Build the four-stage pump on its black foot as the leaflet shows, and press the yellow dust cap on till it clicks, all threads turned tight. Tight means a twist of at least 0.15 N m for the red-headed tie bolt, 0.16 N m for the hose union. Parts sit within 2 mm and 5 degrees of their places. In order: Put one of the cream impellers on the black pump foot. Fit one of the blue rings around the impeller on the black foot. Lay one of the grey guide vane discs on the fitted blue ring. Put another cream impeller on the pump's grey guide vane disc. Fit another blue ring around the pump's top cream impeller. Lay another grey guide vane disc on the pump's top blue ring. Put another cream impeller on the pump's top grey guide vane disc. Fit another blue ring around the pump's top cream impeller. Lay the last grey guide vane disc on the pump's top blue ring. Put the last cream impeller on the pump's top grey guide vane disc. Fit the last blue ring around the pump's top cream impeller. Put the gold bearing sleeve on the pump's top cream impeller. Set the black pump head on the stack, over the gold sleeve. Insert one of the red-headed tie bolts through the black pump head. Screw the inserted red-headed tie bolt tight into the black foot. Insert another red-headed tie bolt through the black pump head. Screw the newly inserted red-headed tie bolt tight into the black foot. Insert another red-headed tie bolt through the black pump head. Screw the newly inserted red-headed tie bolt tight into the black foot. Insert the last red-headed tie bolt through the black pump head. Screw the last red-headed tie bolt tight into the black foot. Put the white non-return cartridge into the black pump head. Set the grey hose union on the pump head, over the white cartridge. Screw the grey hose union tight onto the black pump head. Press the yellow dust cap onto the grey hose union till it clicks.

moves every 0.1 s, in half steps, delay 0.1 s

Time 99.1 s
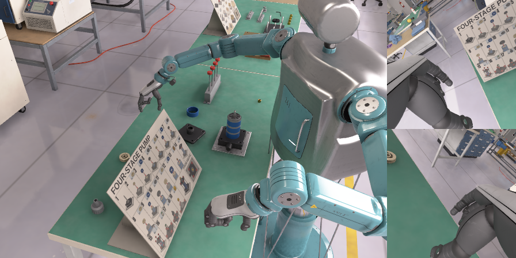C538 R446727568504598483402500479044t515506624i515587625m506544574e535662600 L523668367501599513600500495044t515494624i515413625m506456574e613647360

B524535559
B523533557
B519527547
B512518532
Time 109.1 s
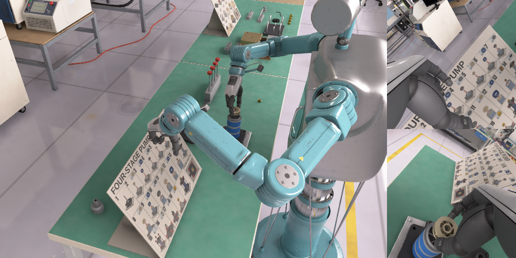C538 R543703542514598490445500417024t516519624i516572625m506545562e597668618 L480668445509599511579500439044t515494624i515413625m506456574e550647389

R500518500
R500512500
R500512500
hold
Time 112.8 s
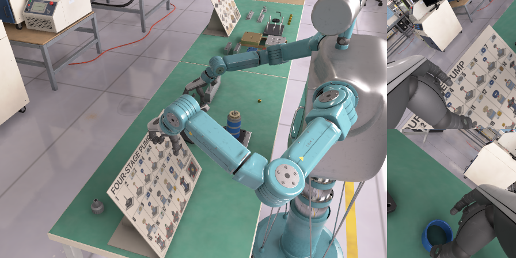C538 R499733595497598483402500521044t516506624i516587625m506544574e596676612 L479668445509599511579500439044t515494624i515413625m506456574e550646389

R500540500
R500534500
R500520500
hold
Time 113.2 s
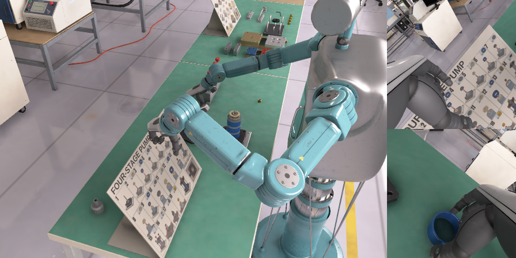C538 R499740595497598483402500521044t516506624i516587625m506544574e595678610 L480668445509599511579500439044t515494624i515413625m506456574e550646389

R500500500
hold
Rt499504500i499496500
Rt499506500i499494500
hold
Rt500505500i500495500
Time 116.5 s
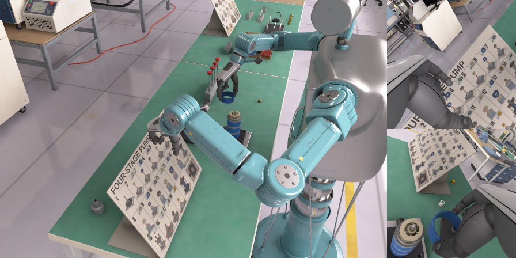C538 R539693547509599485415500447033t515513624i515578625m506545563e599665621 L480668445509599511579500439044t515494624i515413625m506456574e550647389

R524512472
hold
hold
R499500502498500499500
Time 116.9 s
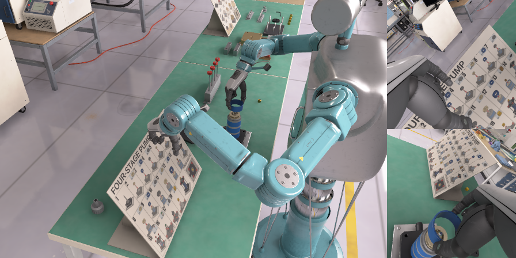C538 R543695542510599486419500442033t515513624i515578625m506545563e598666620 L480668445509599511579500439044t515494624i515413625m506456574e550646389

hold
R500500500
hold
R498506499501500498500
R498514499
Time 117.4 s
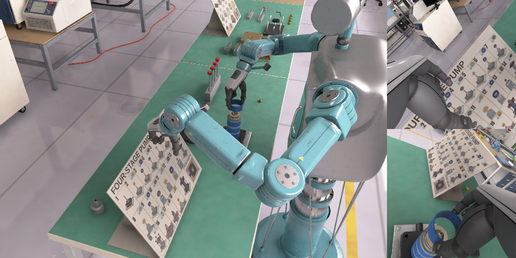C538 R543695542510598485419500442033t515513624i515578625m506545563e598666620 L480668445509599511579500439044t515494624i515413625m506456574e550646389

R500524500
R500532500
R500536500
R500536500
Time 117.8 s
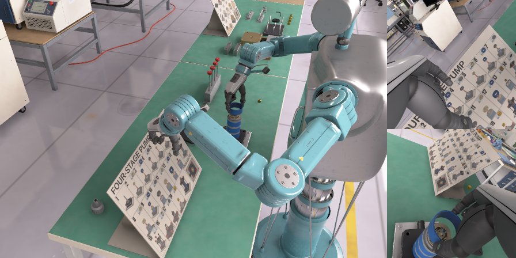C538 R543701542511598486419500442033t515513624i515578625m506545563e600669620 L480668445509599511579500439044t515494624i515413625m506456574e550646389

R500522500
hold
hold
R500504500502500501500
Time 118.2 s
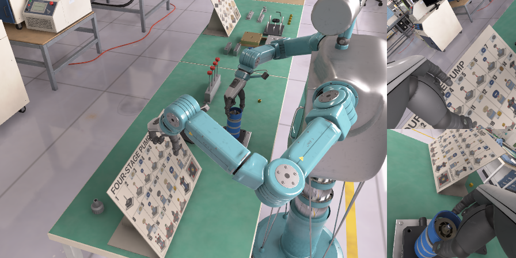C538 R543704542511598486418500442033t515513624i515578625m506545563e601671619 L480668445509599511579500439044t515494624i515413625m506456574e550646389

R499510502
R500510500
R500508500
R500504500
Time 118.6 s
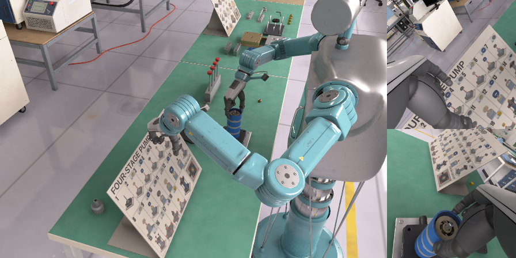C538 R543706542510599486418501442033t515513624i515578625m506545563e601671619 L480668445509599511579500439044t515494624i515413625m506456574e550646389

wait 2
R500502500t500509499i501492499
Rt499500500i500499500
Rt500499500i500501500
Rt500498500i500501500
Rt500498500i500502500
Rt500497500i500503500
R500498500t500494500i500507500m500499504
R498490504t500496500m500498507
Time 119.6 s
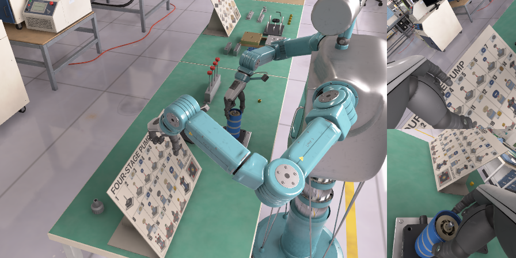C538 R543707542510599487419501442039t515509624i515582625m506545563e601671619 L480668445509599511579500439044t515494624i515413625m506456574e550647389

R486468518i500504500m500498508
R472446537i500501500m500500506
R458436555m500501505
R455438560
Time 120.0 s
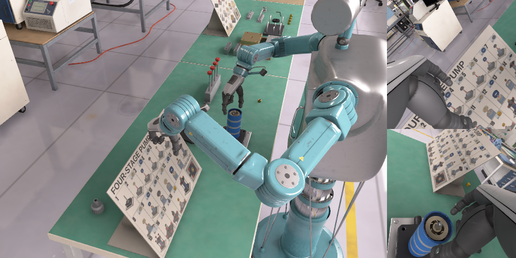C538 R539699547510599487418501442044t515506624i515587625m506543571e600665622 L480668445509599511579500439044t515494624i515413625m506456574e550646389

R470460541
R490486515
R499498502
hold
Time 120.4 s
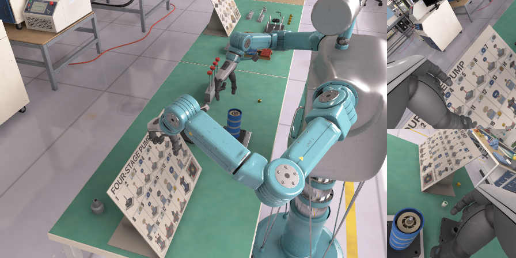C538 R534692554510599486419501442045t515506624i515587625m506544574e599662623 L480668445509599511579500439044t515494624i515413625m506456574e550646389

hold
Rt500499501i501503501m500500505
Rt500493501i504509501m499505523
Rt500487500i506511501m498528544
Rt500485498i506511499m498552544
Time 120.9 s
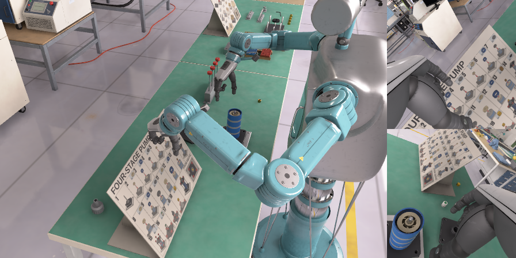C538 R534692554510599487418501442058t515499625i518596626m505548598e599662623 L480668445509599511579500439044t515494624i515413625m506456574e550646389

Rt500489498i505510498m498552527
Rm503538508
Rm503519500
hold
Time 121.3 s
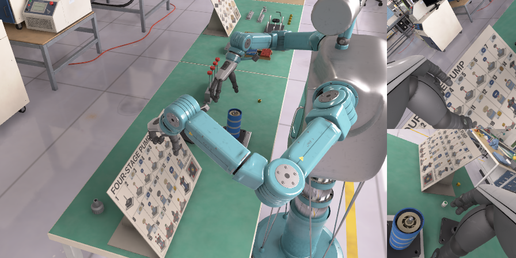C538 R534692554510599487419501442096t515488623i523605624m506603625e599662623 L480668445509599511579500439044t515494624i515413625m506456574e550646389

R503502504502498501500t500502501i501497501m501496500
R516512522502490501500t500508501i501491501m500488500
R533524544502480501500t500511501i500489501m500488500
R549534566503470504500t500513501i500488500m500488500
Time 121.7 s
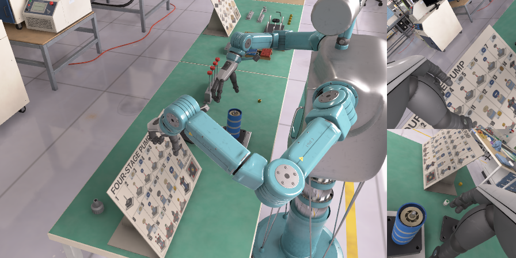C538 R537694559511599488423501436088t515493624i524597626m507595625e604662625 L479668445509599511579500439044t515494624i515413625m506456574e550646388

R562540580504464505500i500489500m500488500
R566544586504462505500i500489500m500488500
R566544586504460505500t500503498i500489500m500488500e578476527
R566544586502460505500t500507499i500489500m500488500e570474521
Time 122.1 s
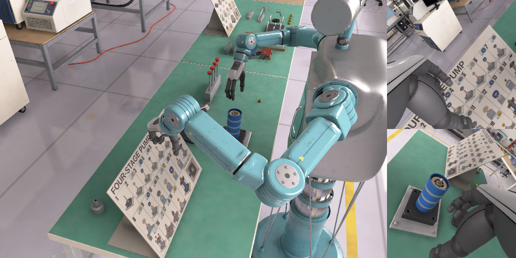C538 R551703577509599494444500417063t515504625i524583626m507581625e622659632 L480668445509599511579500439044t515494624i515413625m506456574e550647388

R566546586502460505500t500510500i500488500m500488500e562474514
R566546586504460505500t500511500i500488500m500490500e552478509
R568546587504460505500t500511500i500494500m500495500
R568544587502460505500t500510500i500495500m500497500
